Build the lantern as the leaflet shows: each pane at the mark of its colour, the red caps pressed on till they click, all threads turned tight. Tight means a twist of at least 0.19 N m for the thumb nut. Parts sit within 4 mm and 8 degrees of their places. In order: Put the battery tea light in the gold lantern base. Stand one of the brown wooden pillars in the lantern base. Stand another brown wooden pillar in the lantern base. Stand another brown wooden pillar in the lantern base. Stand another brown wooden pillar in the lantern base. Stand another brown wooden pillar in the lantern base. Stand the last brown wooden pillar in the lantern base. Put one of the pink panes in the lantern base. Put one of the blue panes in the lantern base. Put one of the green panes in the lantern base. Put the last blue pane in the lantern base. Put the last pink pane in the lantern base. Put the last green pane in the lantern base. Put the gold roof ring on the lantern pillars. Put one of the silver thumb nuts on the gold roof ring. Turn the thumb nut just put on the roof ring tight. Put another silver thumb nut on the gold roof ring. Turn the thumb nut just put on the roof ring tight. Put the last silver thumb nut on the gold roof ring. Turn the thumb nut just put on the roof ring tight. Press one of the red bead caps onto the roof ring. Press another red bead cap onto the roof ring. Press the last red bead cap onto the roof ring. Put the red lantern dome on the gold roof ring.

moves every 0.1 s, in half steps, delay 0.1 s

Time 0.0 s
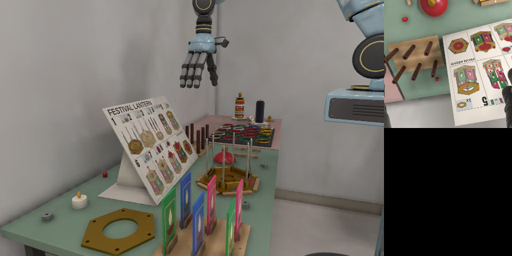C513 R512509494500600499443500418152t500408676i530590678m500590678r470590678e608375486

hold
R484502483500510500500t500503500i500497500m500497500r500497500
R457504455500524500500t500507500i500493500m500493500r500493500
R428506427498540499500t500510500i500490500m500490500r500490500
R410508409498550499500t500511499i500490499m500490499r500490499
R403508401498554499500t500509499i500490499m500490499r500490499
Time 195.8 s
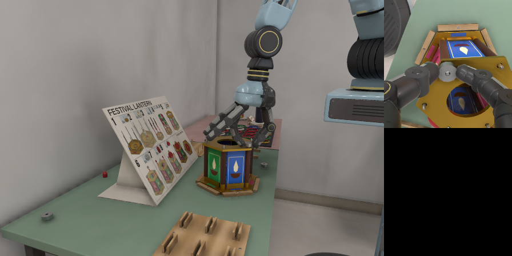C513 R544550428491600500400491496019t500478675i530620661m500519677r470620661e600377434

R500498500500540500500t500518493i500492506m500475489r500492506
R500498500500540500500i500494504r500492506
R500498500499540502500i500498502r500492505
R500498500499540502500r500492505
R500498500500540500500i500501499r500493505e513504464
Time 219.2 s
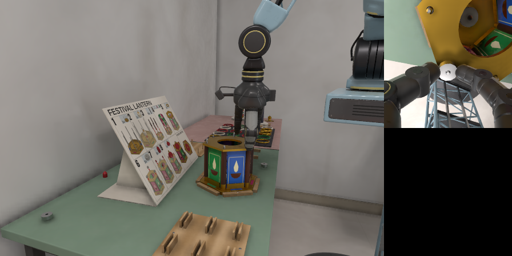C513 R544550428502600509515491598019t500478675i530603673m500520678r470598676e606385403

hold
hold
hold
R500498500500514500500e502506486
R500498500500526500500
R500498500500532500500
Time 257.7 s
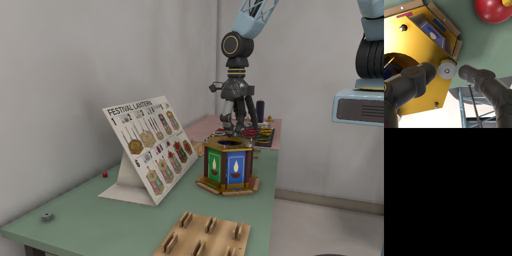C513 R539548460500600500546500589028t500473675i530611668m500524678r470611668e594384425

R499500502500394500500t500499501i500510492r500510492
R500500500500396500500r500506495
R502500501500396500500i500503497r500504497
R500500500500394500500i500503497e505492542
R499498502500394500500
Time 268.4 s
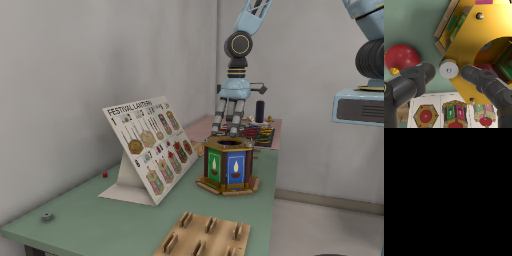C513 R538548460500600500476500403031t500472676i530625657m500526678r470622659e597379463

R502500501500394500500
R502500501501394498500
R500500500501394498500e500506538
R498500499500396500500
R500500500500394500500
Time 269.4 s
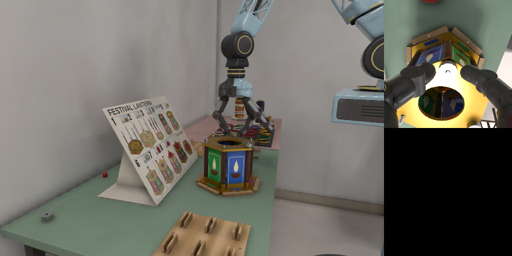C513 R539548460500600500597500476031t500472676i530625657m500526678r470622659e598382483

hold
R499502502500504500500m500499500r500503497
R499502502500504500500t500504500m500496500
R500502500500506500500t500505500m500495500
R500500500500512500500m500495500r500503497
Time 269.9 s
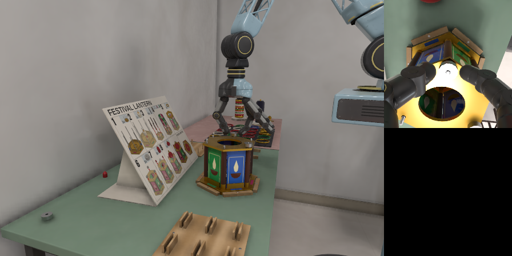C513 R538549460500600500596500473026t500474676i530625657m500523678r470621660e597382482

R500500500500546500500t500505500m500495500e499494475
R500500500499582502500t500502500i500499501m500496499r500503497
R501500498499602502500t500504498i500495504m500492497r500501499
R500500500500606500500t500506497i500493506m500487495r500497503
R497500501500606500500i500492506r500493505
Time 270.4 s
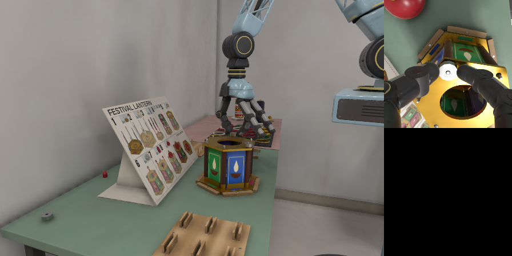C513 R539549460500600500559500419020t500477675i530621660m500521678r470619662e597380474

R497498501500606500500t500507498i500492506r500492506
R497498501500606500500i500492506r500492506e498494453
R497498501500606500500i500492505m500487496r500492505
R497498501500606500500i500492505
R499500502500606500500i500492505r500497502
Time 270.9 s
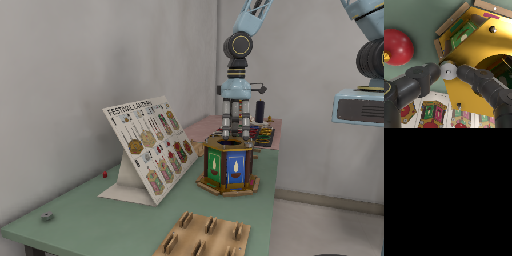C513 R539549460500600500469500405019t500478675i530608669m500521678r470606671e597379463

R499500502500606500500i500492505r500495503
R499500502500606500500i500492505m500487495r500494503
R499500502500606500500i500492504r500497502
R501500503500606500500i500494503r500498501
R501500503502606501500r500497501e496502452
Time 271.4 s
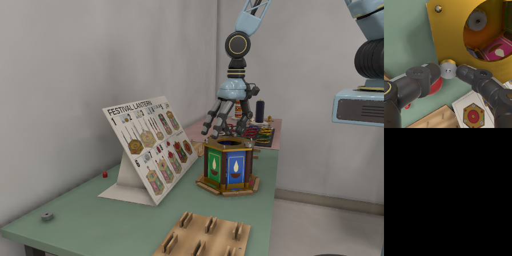C513 R538548460500600499405500469018t500479675i530597675m500520678r470602673e596379453

R501500503502604501500t500502499i500499500m500492497r500500499
R502502501500604500500i500505498m500493498
R502502501500606500500i500508496m500494498r500504497
R502502501500606500500i500508496r500504498
R502502501500606500500i500506496r500504498e495510449
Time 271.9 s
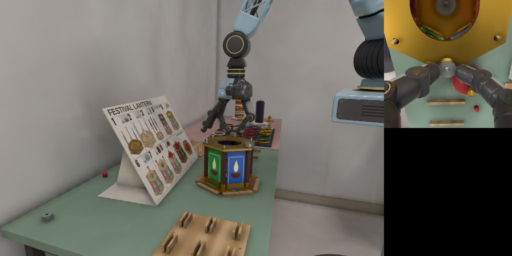C513 R538548460500600500419500559017t500478675i530603673m500519677r470603672e595380442

R502502501500606500500
R500502500500606500500i500503498r500502499
R501502498500604500500
R500502500500604500500
R500502500500606500500
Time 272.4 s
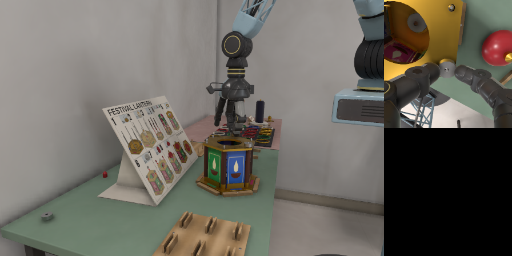C513 R538548461500600499499501600017t500478675i530607670m500518677r470607670e594382430

R500502500500606500500t500504499m500496499r500501499
R500502500500606500500e494522438
R500502500501606498500
R500502500501606498500
R500502500500604500500
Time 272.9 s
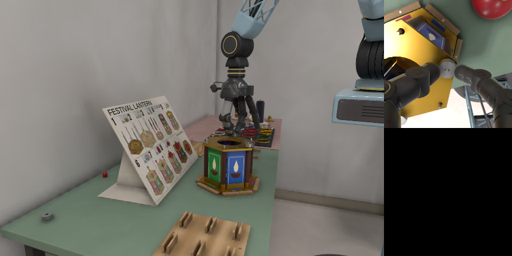C513 R538548460500600499581500559017t500479675i530607670m500519677r470607669e593388415

R502502501502602501500
R500502500501602498500
R500502500501602498500i500501500m500495498
R499502502500598500500
R502502501500568500500e494528457
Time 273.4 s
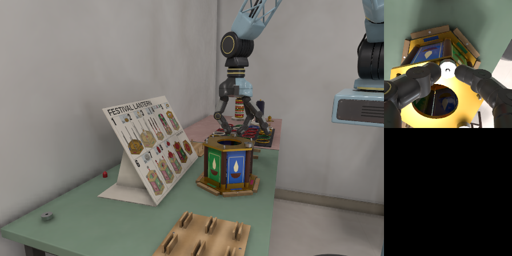C513 R538548460500600500596500473016t500480675i530608669m500518677r470608669e592395402

R500504500500530500500m500494499
R500504500
Rm500495499
Rt500501500
R500500500500500500500
hold
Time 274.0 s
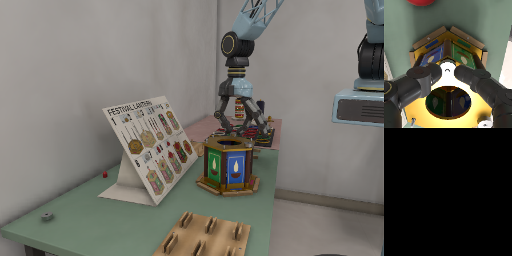C513 R538548460500600500592500460014t500480674i530608670m500518677r470608669e592397399

Rt500502500m500495499
Rm500495499
R500500500500500500500
hold
Rt500503499m500494498
Rt500503499i500499500m500493498r500498501
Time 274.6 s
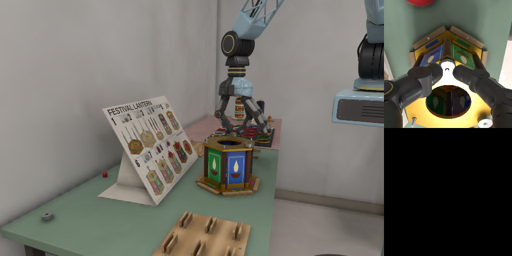C513 R539548460500600500591500459010t500483674i530608670m500516677r470607670e592397399

Rt500503499i500498501r500497502
R499504502500496500500t500499500i500503498m500497499r500501499
R497508501500490500500t500493501i500511492m500505500r500511493
R497508501500460500500t500489502i500516489m500511502r500518487
R498508499500424500500t500488502i500514489m500512502r500516488
R502506501500402500500t500490501m500513503
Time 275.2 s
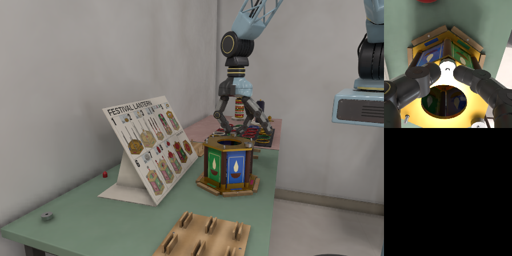C513 R538549460500600499599500485024t500475675i530621660m500522677r470621660e591394403

R501500503502396501500t500496501m500506501
R500498500502396501500t500499500m500501500e508470553
R500498500500396500500
R500500500500396500500
R499498502500394500500m500499500
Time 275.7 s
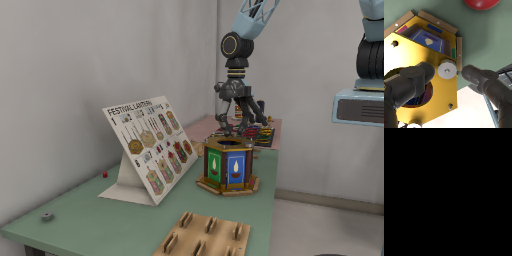C513 R538549460500600500572500570033t500471676i530624657m500527678r470625657e593387418

R502498501500392500500e506480554
R500500500500392500500
R500500500498392499500
R502500501498392499500
R500498500500392500500
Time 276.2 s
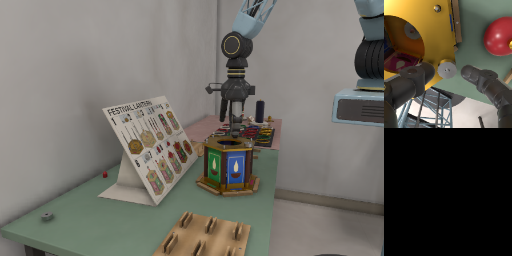C513 R538549460500600500483500599033t500471676i530624657m500527678r470625657e594382432

R500500500500392500500
R500500500500392500500
R501500503500392500500e505494542
R502500501500392500500
R501498498500392500500
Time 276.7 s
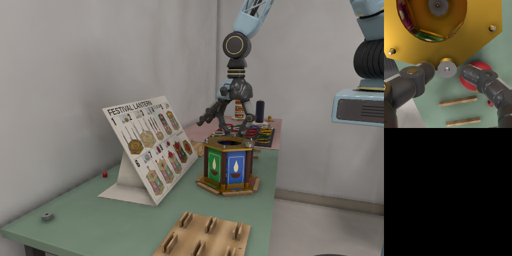C513 R538549460500600500409500542032t500471676i530624657m500527678r470625657e595380443

R500500500500392500500
R501500503501392498500
R502500501499392497500
R500500500498392499500
R499500502500392500500
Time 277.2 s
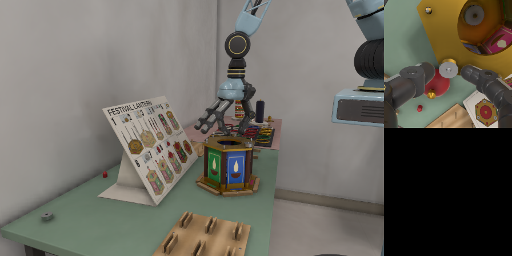C513 R538549460500600500414500449032t500471676i530624657m500527678r470625657e596379455

R500500500500392500500e503500537
R500500500500392500500
R500500500500392500500
R501500503500392500500
R500500500500392500500
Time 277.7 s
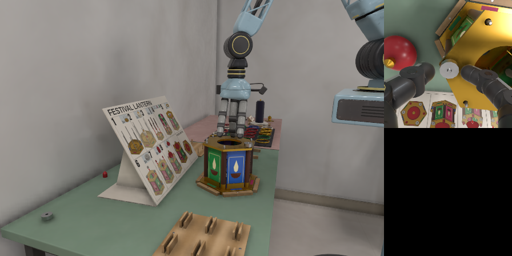C513 R538549460500600500493500400032t500471676i530624657m500527678r470625657e597379465

R500502500496404498500
R499506502491420496500e491514556
R499510502486430491500
R499508502488444492500
R499504502493470497500
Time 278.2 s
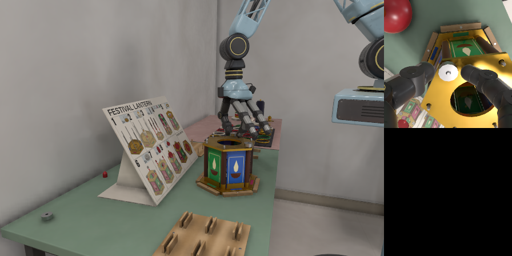C513 R538550460505600494560492420032t500471676i530624657m500527678r470625657e595383479

hold
hold
R500502500500500500500
hold
Rt500501500m500499500
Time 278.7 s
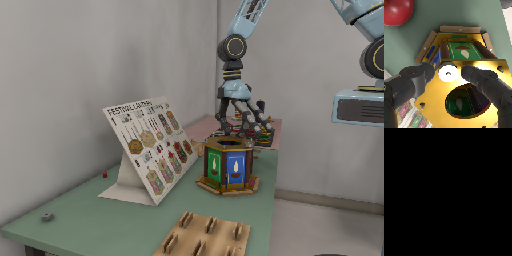C513 R538550460506600493563491423032t500471676i530624657m500527678r470625657e595383481

R500500500500502500500t500504500m500496500
R500500500500504500500t500508500m500492500
R500500500500506500500t500510500m500489500
R500500500500506500500t500503499m500495499r500499501
R500500500500506500500t500508497i500495504m500487495r500495505
R500502500500508500500t500515494i500493506m500477490r500493506
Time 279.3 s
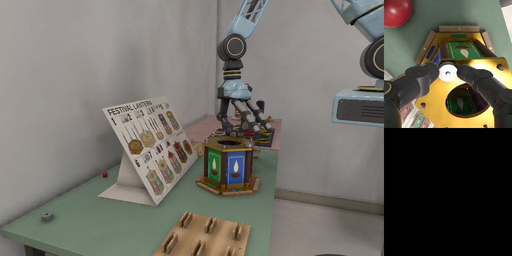C513 R538550460506600493560491421021t500477676i530624657m500521678r470624657e595383481

R500500500500518500500t500517493i500492506m500474488r500493506
R500500500500530500500t500518493i500492506m500474489r500492506
R500500500502538501500i500492506r500492506
R500498500502540501500i500492505r500492506
R500498500500540500500i500492505r500492505
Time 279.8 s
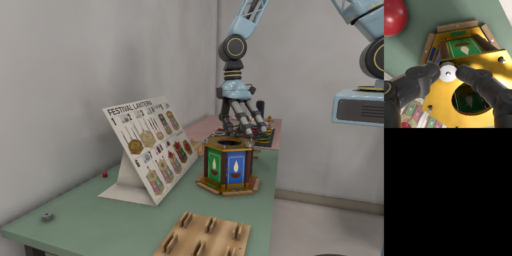C513 R538550460504600492541491409018t500478675i530612666m500520677r470613666e595382478

R500500500499540502500i500492505r500492505
R500498500499540502500i500492505r500493504
R500498500500540500500i500492505r500493504
R500500500500540500500i500491504
R500498500500540500500
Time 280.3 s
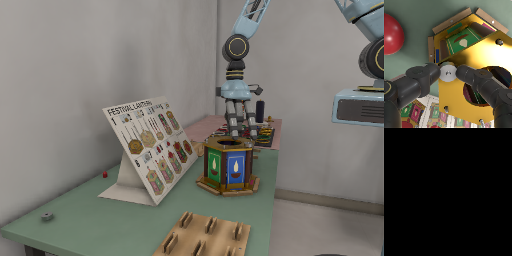C513 R538550460501600491507491401018t500478675i530600674m500520677r470602673e596381475

R500498500500540500500i500496502r500497501
R500500500500540500500
R500498500500540500500m500473488r500497501
R500498500500540500500r500496501
R500498500500540500500
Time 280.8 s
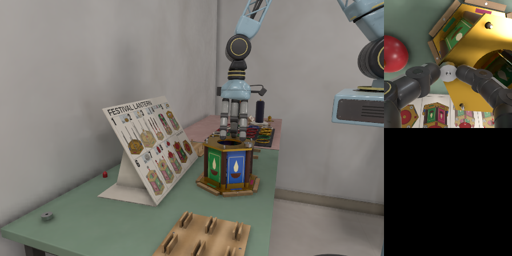C513 R539550460498600491472491404018t500478675i530595676m500520677r470597675e597380471

R500498500502540501500
R500498500502540501500
R500498500500540500500
R500498500500540500500e501496474
R499498502500540500500
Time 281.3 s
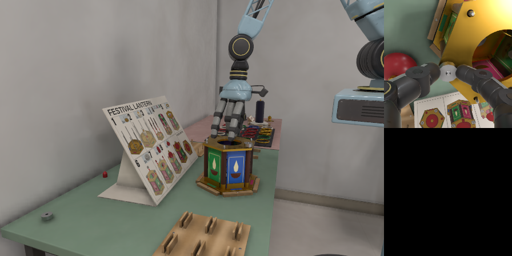C513 R539550460495600493441491420018t500478675i530595676m500520678r470594676e597379465

R500498500500540500500
R499498502500540500500
R499498502500532500500
R499498502500524500500
R499498502500516500500
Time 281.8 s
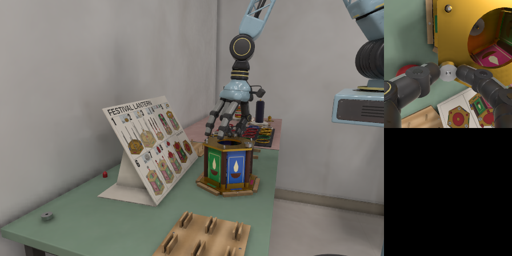C513 R539550460493600494419491442019t500478675i530595676m500520678r470594676e597378460

R499498502500514500500
R499498502502514501500
R500500500500498500500
hold
hold
